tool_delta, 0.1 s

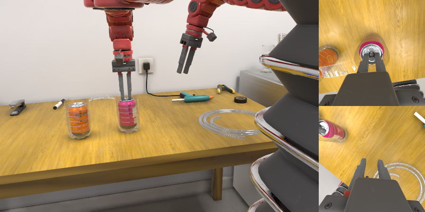R 86 182 1022, -28 96 3, 72 19 67, 27. L -132 260 937, 0 100 0, 100 0 9, 14. Camera 391, -1 30 95, 100 3 0

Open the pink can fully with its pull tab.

R500500500 L499499497500500546486
